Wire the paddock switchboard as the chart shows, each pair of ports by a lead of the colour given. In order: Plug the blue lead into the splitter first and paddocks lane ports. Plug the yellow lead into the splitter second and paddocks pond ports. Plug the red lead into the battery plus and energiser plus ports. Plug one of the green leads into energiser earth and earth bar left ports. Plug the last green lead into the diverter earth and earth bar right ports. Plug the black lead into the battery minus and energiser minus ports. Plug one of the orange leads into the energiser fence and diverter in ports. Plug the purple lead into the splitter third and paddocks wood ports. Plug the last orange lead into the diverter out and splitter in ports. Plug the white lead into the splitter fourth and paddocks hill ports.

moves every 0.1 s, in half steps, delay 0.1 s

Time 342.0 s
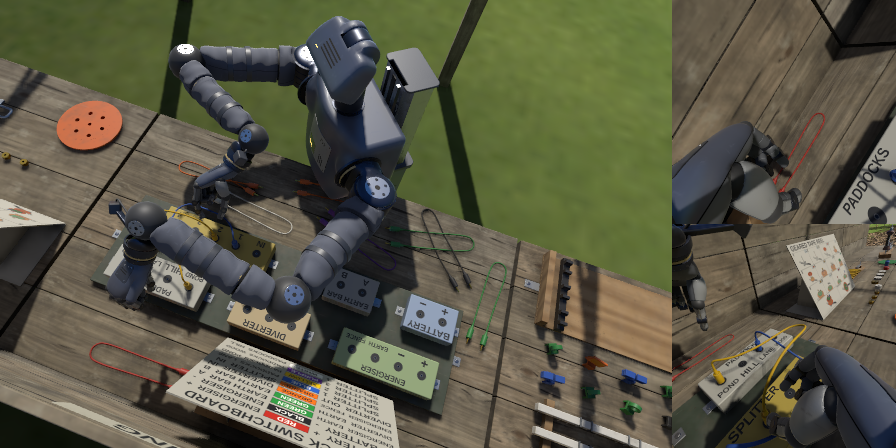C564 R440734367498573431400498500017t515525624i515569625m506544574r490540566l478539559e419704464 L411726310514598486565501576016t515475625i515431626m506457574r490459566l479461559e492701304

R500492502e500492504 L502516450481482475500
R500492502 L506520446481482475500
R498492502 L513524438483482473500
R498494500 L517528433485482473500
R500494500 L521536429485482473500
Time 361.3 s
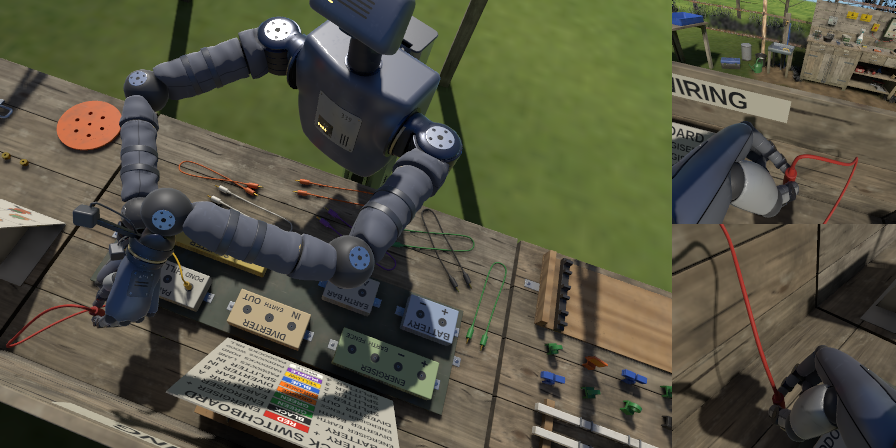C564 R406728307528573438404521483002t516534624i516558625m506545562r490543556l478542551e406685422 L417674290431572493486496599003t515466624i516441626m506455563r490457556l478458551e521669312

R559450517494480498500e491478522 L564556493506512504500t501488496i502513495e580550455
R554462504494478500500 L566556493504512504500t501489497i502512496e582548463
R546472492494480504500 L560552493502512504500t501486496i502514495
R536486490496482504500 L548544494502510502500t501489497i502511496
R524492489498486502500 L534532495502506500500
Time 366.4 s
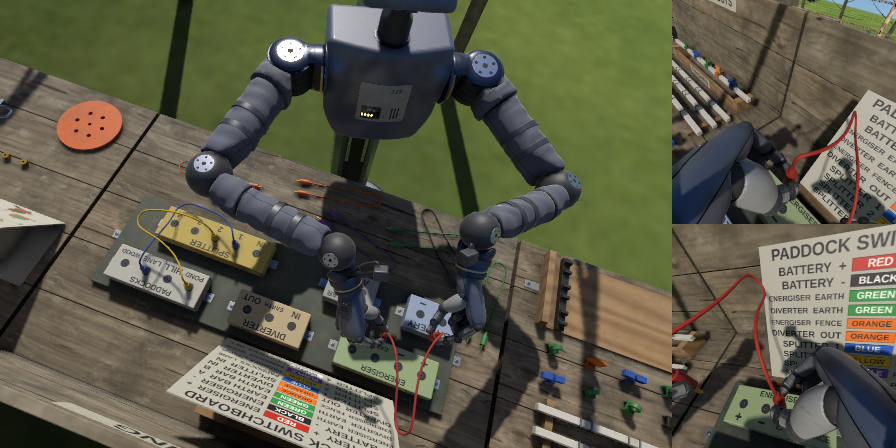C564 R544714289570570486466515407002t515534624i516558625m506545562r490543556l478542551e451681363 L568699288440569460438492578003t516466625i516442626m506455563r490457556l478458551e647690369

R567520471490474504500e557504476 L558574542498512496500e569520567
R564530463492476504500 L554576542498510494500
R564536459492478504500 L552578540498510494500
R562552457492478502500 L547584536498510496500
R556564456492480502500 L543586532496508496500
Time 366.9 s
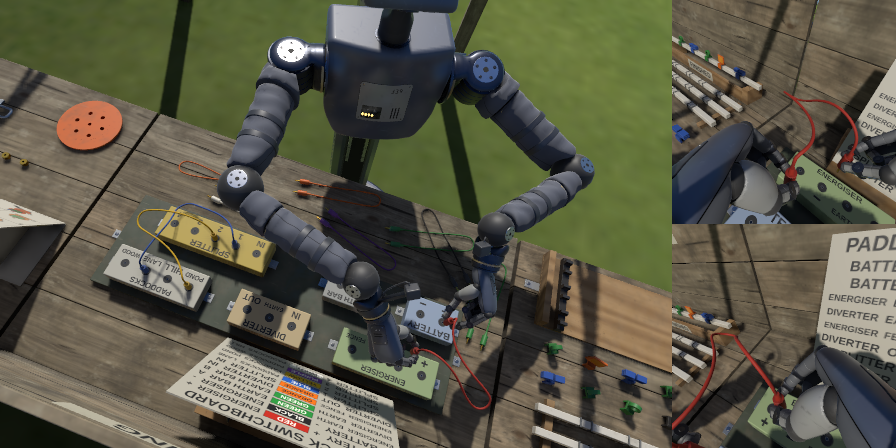C564 R562721281569572497489507401002t515534624i516558625m506545562r490543556l478542551e468684357 L584719299439571464446496584003t516466625i516442626m506455563r490457556l478458551e664696386

R542574464494488502500 L533584525498504496500
R529576473494494502500 L521576517498502496500e511518528
R515566483 L512560510e503514514
R506550492 L504542504
R500526498 L500522502
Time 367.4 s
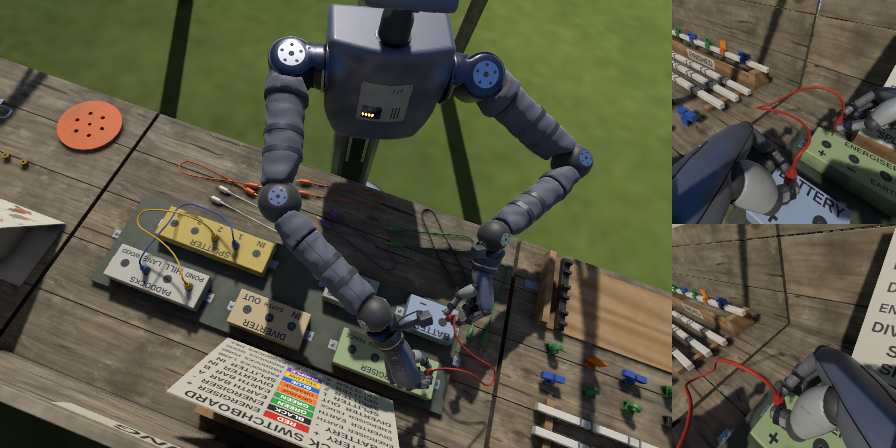C564 R573739272568573502500502400002t515534624i516558625m506545562r490543556l478542551e487694356 L592740305440572465450500587003t516466625i516442626m506455563r490457556l478458551e669702397

R500508500500500500500
hold
hold
Lt500488496i501511497
hold
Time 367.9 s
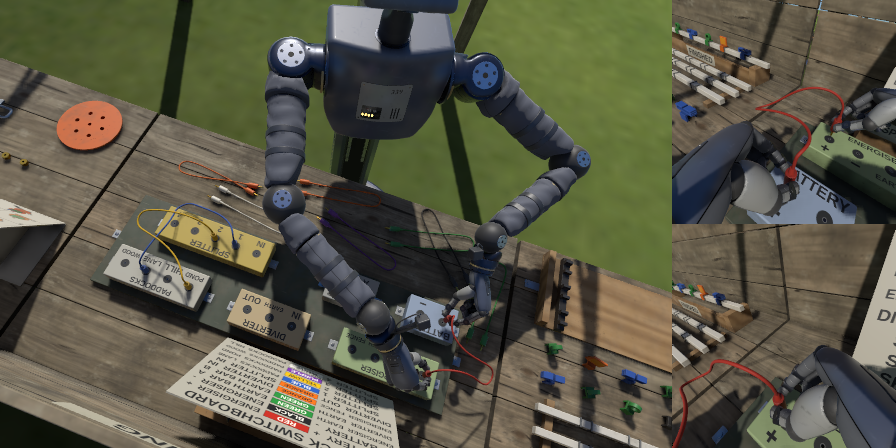C564 R573743272568573501500502400002t515534624i516558625m506545562r490543556l478542551e488697356 L592743305440572465450500586003t516466625i516442626m506455563r490457556l478458551e669703397

hold
hold
hold
hold
hold
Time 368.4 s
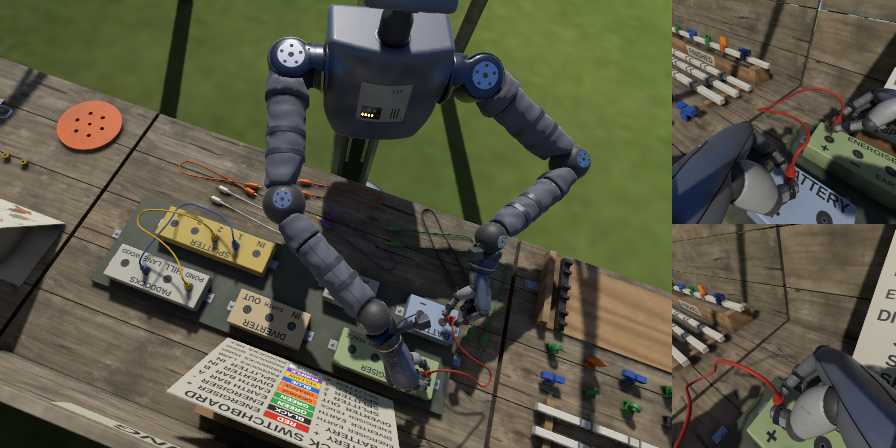C564 R573743272568573501500502400002t515534624i516558625m506545562r490543556l478542551e488696356 L592743305440572465450500586002t516465624i515441626m506455563r490457556l478458551e669703397

R498504500502500498500t505521492 L498502502492500492500
R498508500502500496500 L496504504487500483500
R498512502 L496506502489500488500
R498510500 L500510500
R500512500 L500512500
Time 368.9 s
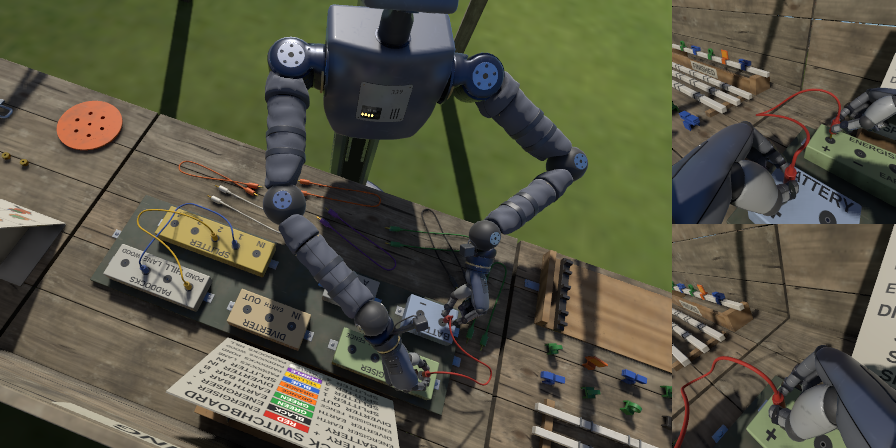C564 R573744272569572502500503400002t517534624i516558625m506545562r490543556l478542551e488698357 L592744305446574461450509586002t516465624i515441626m506455563r490457556l478458551e668705397

R502512500 L500512502
R500512502 L500512502
R500514502 L500510500
R500518502t501521492 L500512500
R502522502 L500514500i502514495
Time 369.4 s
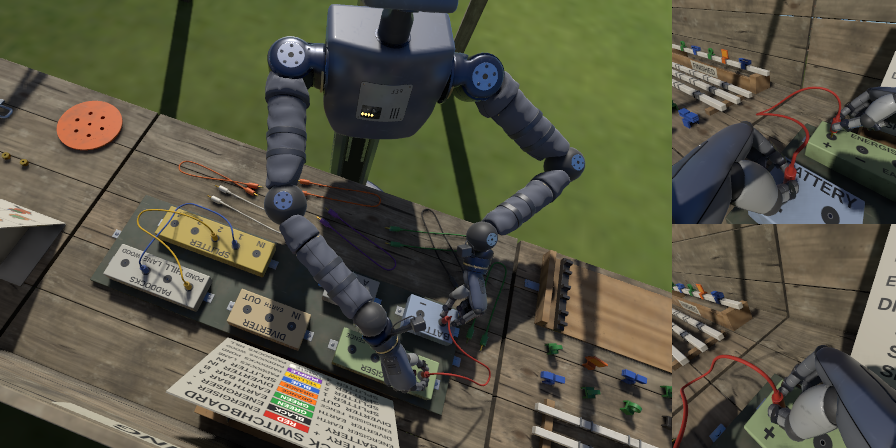C564 R573746272570572502500502400002t518534624i516558625m506545562r490543556l478542551e489699357 L592747306446574460450510586002t516465624i515441626m506455563r490457556l478458551e667707397

L500514498502500500500t500486495i503516494
Rt499520493 L500512498t499484494i503518493
Lt500481493i504520492
Lt500479492i504522491
R500518502 Lt500477491i504524490
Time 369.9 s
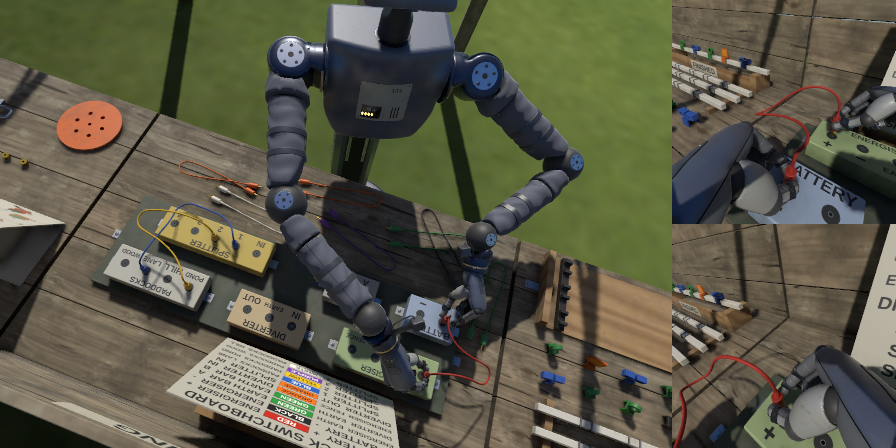C564 R573746272570571501500501400002t518534624i516558625m506545562r490543556l478542551e489700357 L592747306445574460450510586002t516465624i516441626m506455563r490457556l478458551e667707398

R502494502e496486496
R500474502
R500468500
R500478500
R500492500
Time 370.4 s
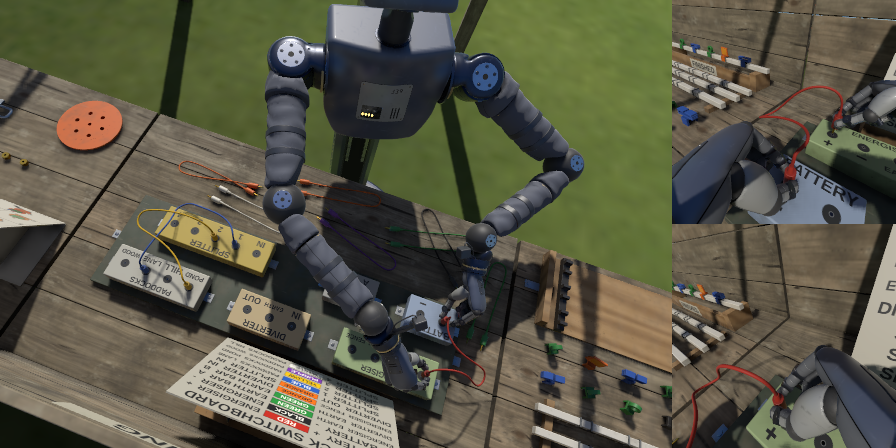C564 R573744272569572502500503400002t514534624i516558625m506545562r490543556l478542551e488697356 L592748306445574460450509586002t516465624i516441626m506455563r490457556l478458551e667707398

hold
hold
R500504498502500498500t504521492
R500508496504500498500
R500510498504500500500
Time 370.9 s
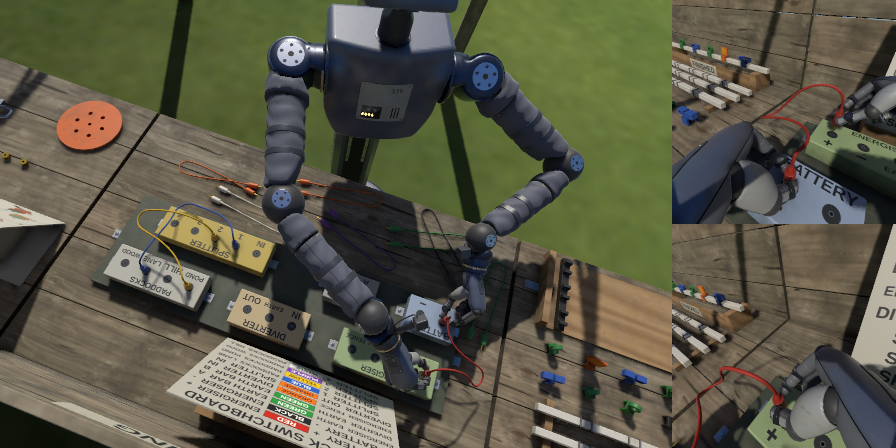C564 R573743272570572502500503400002t515534624i516558625m506545562r490543556l478542551e488697356 L592748306445574460450510586002t516465624i516441626m506455563r490457556l478458551e667707398

R500512500
R500512500
R500512500
R500512500
R500512500
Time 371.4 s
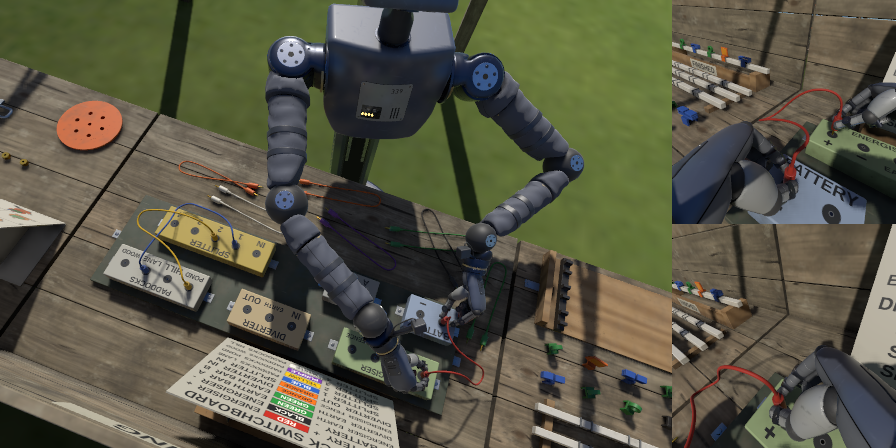C564 R573746272570572504500505400002t515534624i516558625m506545562r490543556l478542551e490698357 L592748306445574460450510586002t516465624i516441626m506455563r490457556l478458551e667707398

R500514500
R500516502
hold
hold
hold
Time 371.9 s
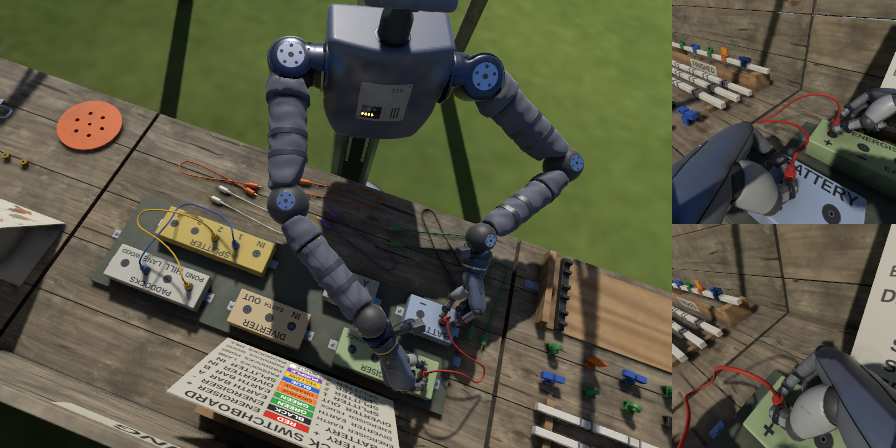C564 R573748272570571503500505400002t516534624i516558625m506545562r490543556l478542551e490700357 L592748306445574460450510586002t516465624i516441626m506455563r490457556l478458551e667707398

hold
R500514502504500500500t503525489i504475488 L500510502504500502500t501474489i505528487
R500520502508500500500t505534483i507467481 L500516502506500502500t503465482i508537480
R500524504508500502500t505535482i507465480 L500522502506500502500t503464481i508538478
R500530504508500502500 L498526502508500502500
R500534504508498502500 L498530502508500502500
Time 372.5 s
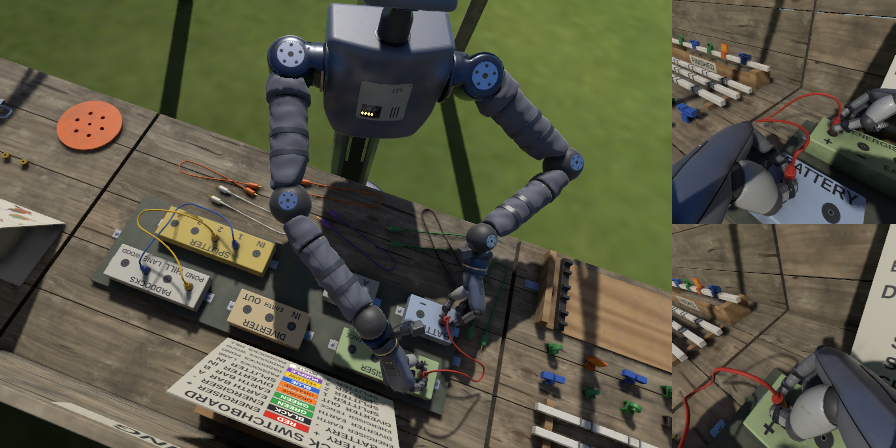C564 R573748272570571505500507400001t516535624i517558625m506545562r490543556l478542551e492700357 L592749306444573461450507586000t516464623i516441626m506455563r490457556l478458551e667707398

R500538504510498502500 L498532502508500502500
R500534504 Lt504466482i508539477
R500536506508500504500
L500514502500500496500
R502532506504500504500 L500504502494500492500
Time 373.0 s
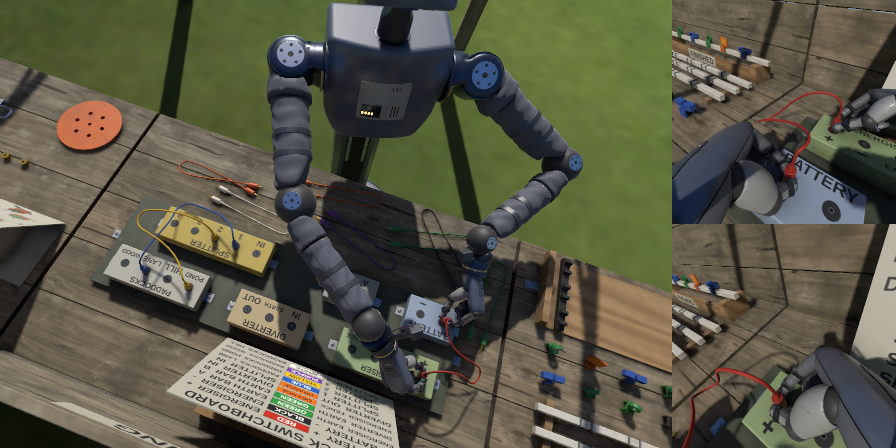C564 R573750272571570508500511401001t516535623i516558625m506545562r490543556l478542551e495701358 L592750306443573462449505586000t516463623i516440626m506455563r490457556l478458551e667708397

R502520504496500504500 L500504500494502494500
R500506504488498503500 L500504500
R500506502
R500506502498500502500
hold
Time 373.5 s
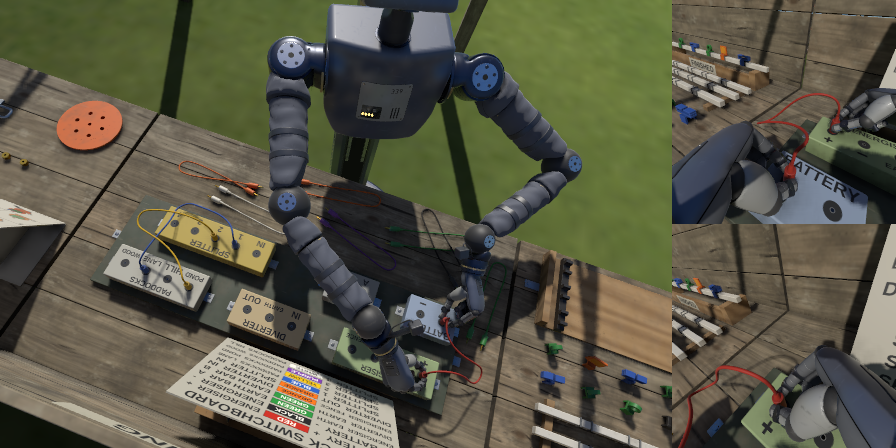C564 R573750272570571504501505400001t516535623i516558625m506545562r490543556l478542551e491701358 L592750306445574460450510586000t516463623i516440626m506455563r490457556l478458551e667708398

hold
Rt503527488i506472486 Lt503473488i506531485
Rt501510497i502490497 Lt501491497i502511497
Rt500499500i500501500 Lt500501500i500499500
Rt500498500i500502500 Lt500502500i500498500
Rt500497500i499503500 Lt499503500i499497500
Rt500496500i499503500 Lt499504500i499497500
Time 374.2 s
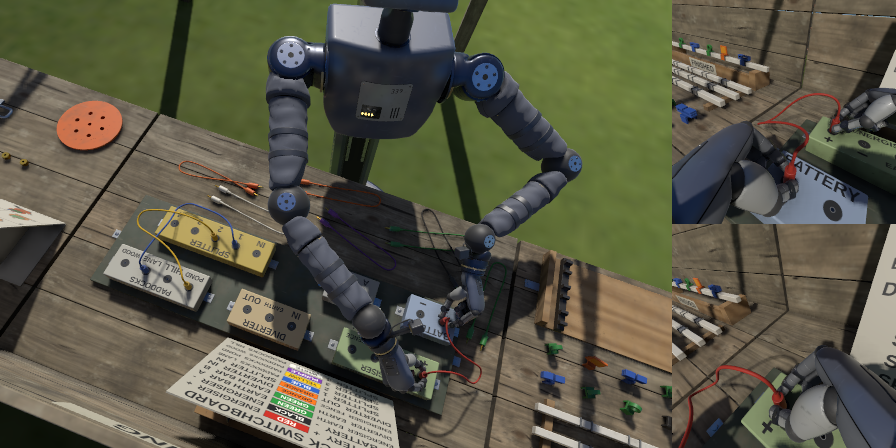C564 R573750272570572504500505400004t516533624i516561626m506545562r490543556l478542551e491701358 L592750306445574460450510586003t516465624i516438627m506455563r490457556l478458551e667708398

Rt499492500i499508499m500499505r500498504l501498504 Lt499510500i499492499m500500502r500501504l500502504
Ri500506500m500499504l500499503 Lt500508501i500494499m500501507l500501503
Rt500496501m500499508r500498507l501498506 Li500497499m500501505r500502507l501502506
R500500500m500500505r500500504l500499503 Lr500501503
R500498500r500500502l500500503 L500496500m500501504r500500502l500500503
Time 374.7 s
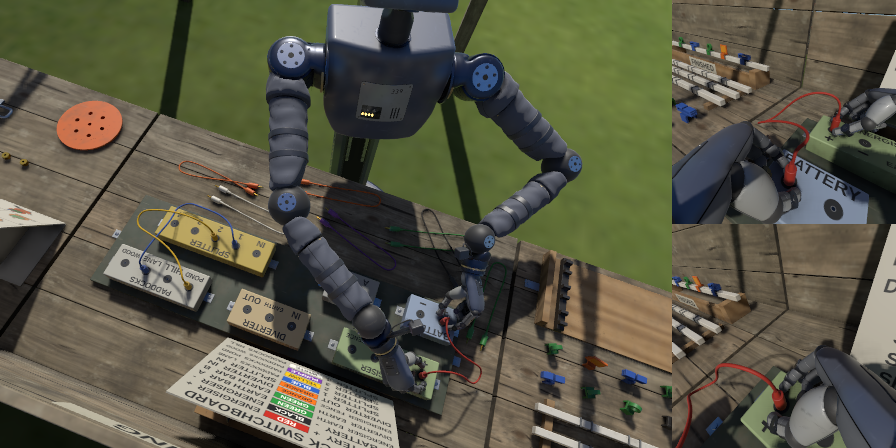C564 R573751272570572504500505400016t515525624i515568626m506544567r490541560l478540554e491701358 L592750306445574460450509586016t515475624i515431626m506456568r490459560l478460555e667708398

R494490500m500500502r500500502l500500502 L506476506500500498500r500500502l500500502
R488480499m500500502 L509454514498504494500l500500502e520468507
R484474499m500500502r500500502e478480493 L509444520497514488500m500500502r500500502e526454509
R488476501m500500502r500500502l501500501 L509448524497524482500m500499502r500500502
R488478499m500500502 L507454522497528478500
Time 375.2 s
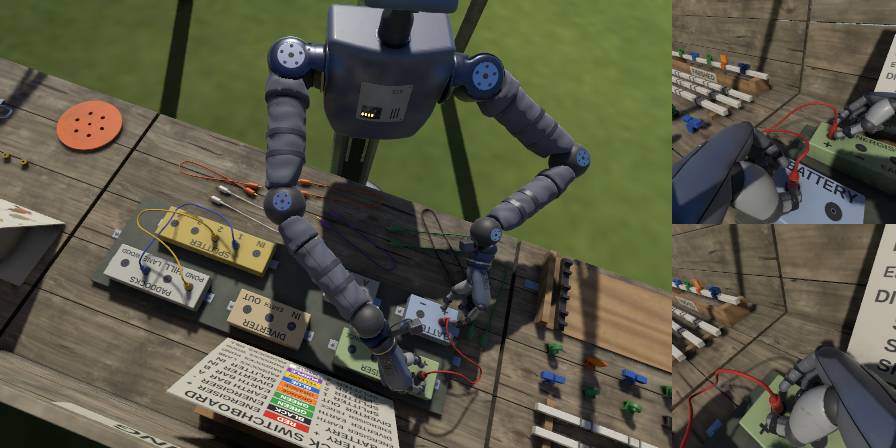C564 R571747272570572504500505400016t515525625i515569626m506543572r490541564l478539558e488699357 L593743308447576462455513588016t515475625i515431625m506458572r490459564l478461559e670702399

R490482500r500499501l500500501 L505462522495530478500
R492484500 L505470520495530478500
R492486500 L503474520493530478500r500500501
R494486500 L503476518493528480500
R494486500 L503480516493528480500
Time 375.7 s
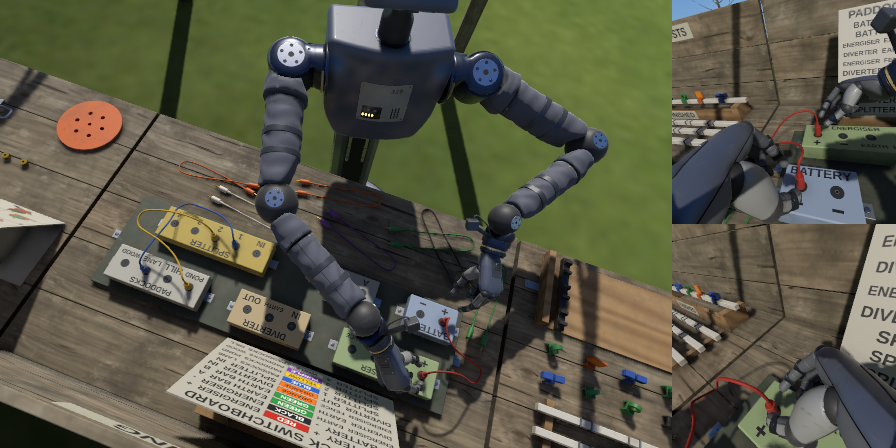C564 R568742272569572504500505400016t515525625i515569626m506543574r490540566l478539559e484696356 L595733315455585471484524596016t515475625i515431625m506457574r490459566l478461559e675692403

R494488502 L503482516491530480500
R494490500 L503484514489530480500
R494490500 L505488514489528480500
R496488500 L505488512489528482500
R496490502 L504490510489530482500
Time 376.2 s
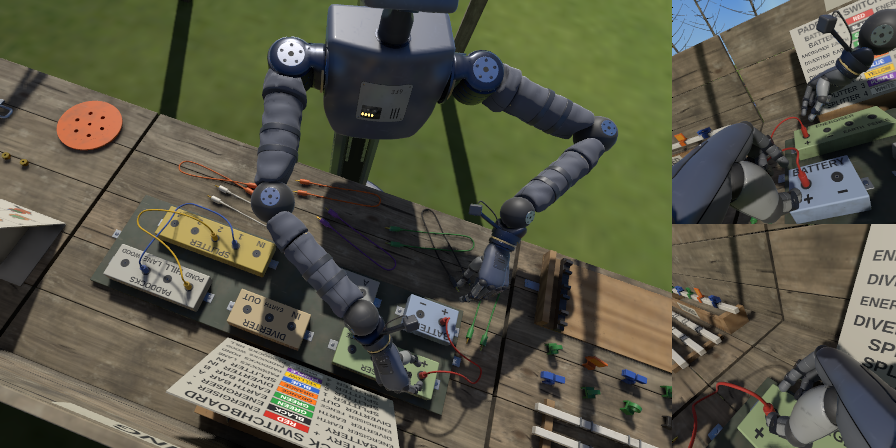C564 R567739272570572504500505400016t515525625i515569626m506543574r490540566l478539559e482695356 L597729319465590474515533593016t515475625i515431625m506457574r490459566l478461559e678686407

R496490502 L506490508489530482500
R496492500 L506494506489530482500
R496490500 L506496506487530481500
R498492500 L506496504487530481500
R498492500 L508496502487530483500
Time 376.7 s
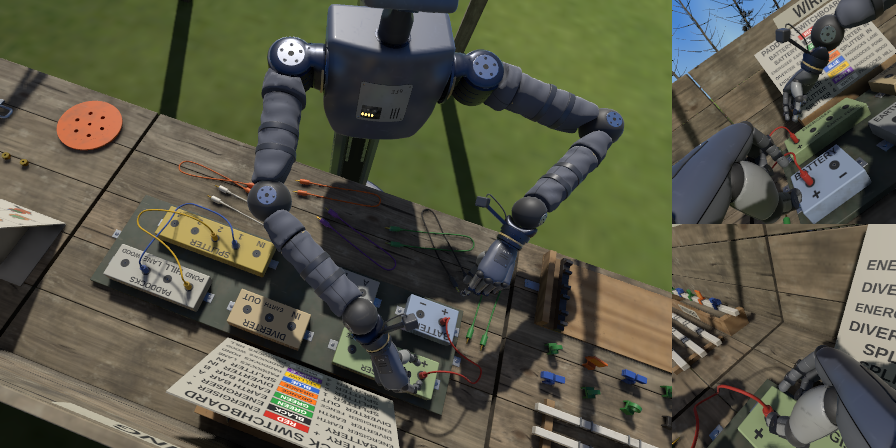C564 R566736272570572504500505400016t515525625i515569626m506543574r490540566l478539559e480693356 L599727321473592473546537581016t515475625i515431625m506457574r490459566l478461559e679682410

R498492500 L508498500487530483500
R496492500 L508500498485530483500
R496494500 L510502496485530483500e500492498
R498494500 L510504494485530483500e498492494
R500494500 L510504492485530483500
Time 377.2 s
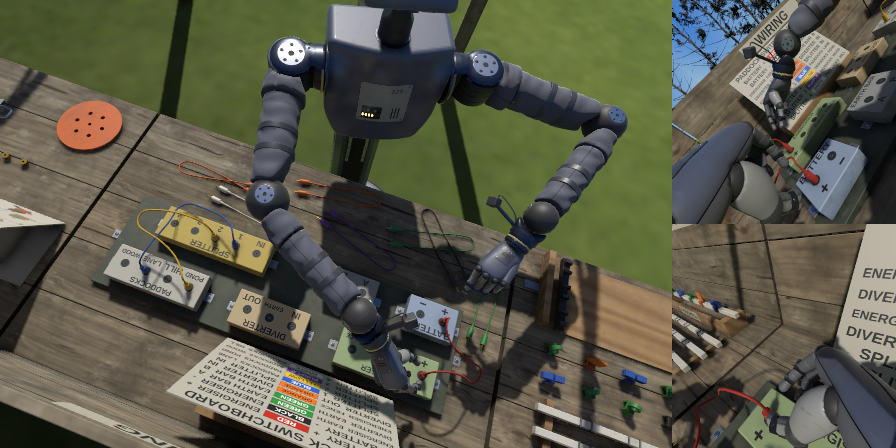C564 R565734272570572504500505400016t515525625i515569626m506543574r490540566l478539559e479692356 L601726321480592467571537560016t515475625i515431625m506457574r490459566l478461559e680680410

R498494500 L510506492485530483500
L510506490483530485500
R498496502 L510508490483530485500
R500494502 L510510488483530485500
R500494500 L513510487481528485500
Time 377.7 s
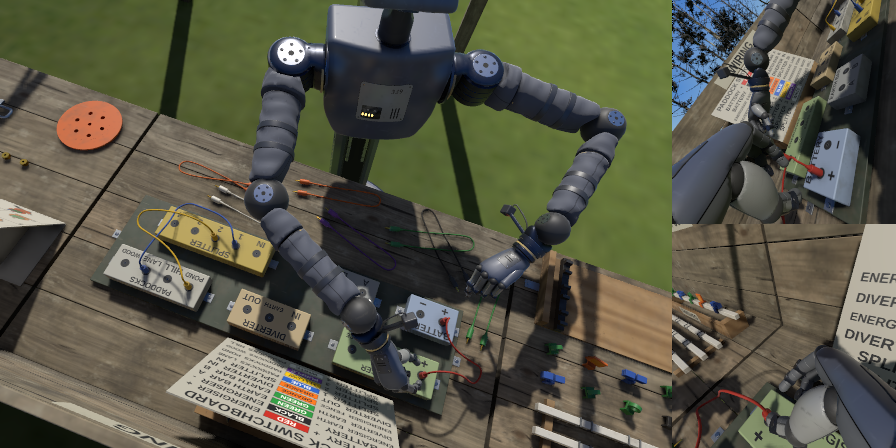C564 R565733272570572504500505400016t515525625i515569626m506543574r490540566l478539559e479692356 L604728318482589458589532532016t515475625i515431625m506457574r490459566l478461559e679681408

R500494500 L513512485481528487500
L513516485481530487500
R498496500 L513518483481530487500
R498496500 L515518481481528487500
R500496500 L515520481479528487500
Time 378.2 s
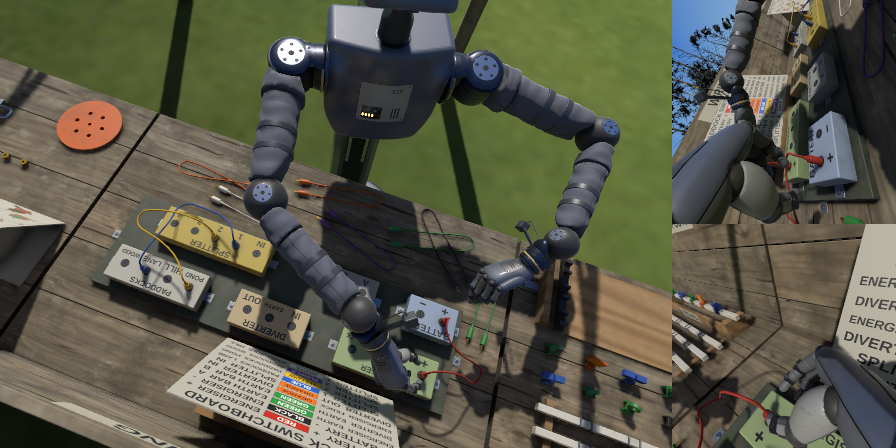C564 R565732272570572504500505400016t515525625i515569626m506543574r490540566l478539559e478691356 L608731313480583448597524501016t515475625i515431625m506457574r490459566l478461559e677686405

R500496502 L515524481478528489500
L515528479478528489500
R500498500 L515532477478528491500e485516475
R500498500 L515538477478528491500
R500496500 L515544477478528491500
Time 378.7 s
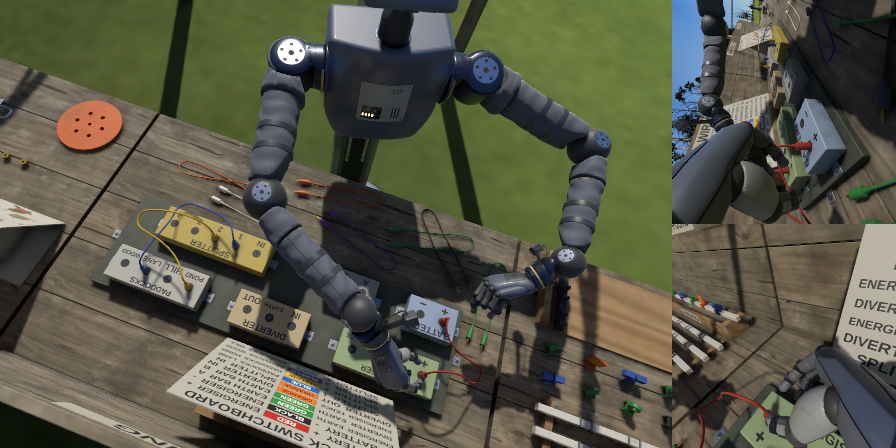C564 R565731272570572504500505400016t515525625i515569626m506543574r490540566l478539559e478691356 L611738307473574439595512472016t515475625i515431625m506457574r490459566l478461559e674691400

L513556481482522493500
R502498500 L511562482484516493500
L507556488
R504500502 L502542494496502498500
L500524500
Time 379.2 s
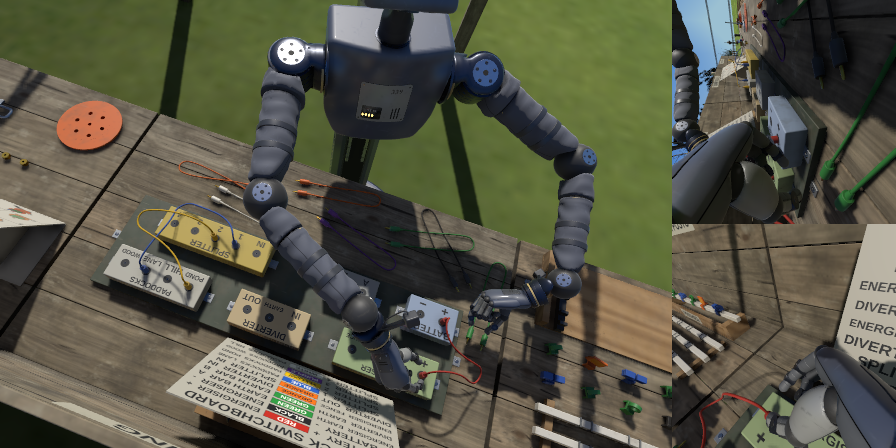C564 R565730272570572504500505400016t515525625i515569626m506543574r490540566l478539559e478690356 L614752302465566434589501454016t515475625i515431625m506457574r490459566l478461559e668699394

L500506500500500498500
L500500500
R500500500
L500504502
L498520500
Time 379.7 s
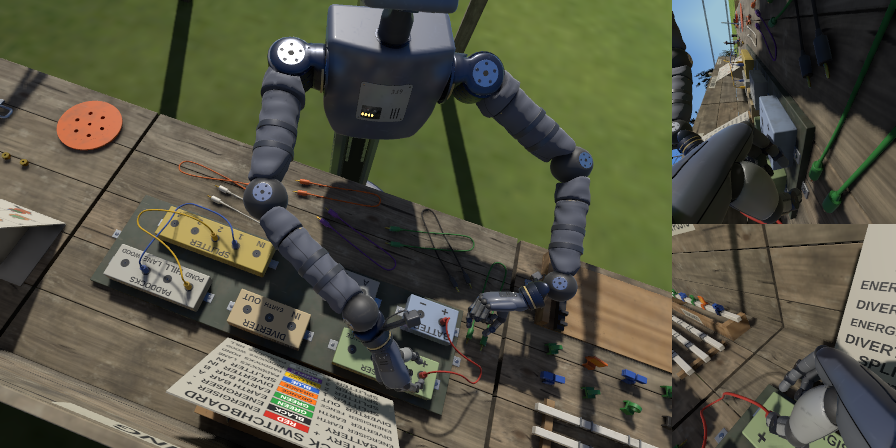C564 R565731272570572504500505400016t515525625i515569626m506543574r490540566l478539559e479691356 L614755302466566433589500454016t515475625i515431625m506457574r490459566l478461559e668701394

L496538498502500500500
L496542498
L500534498
L500524500
L500516502
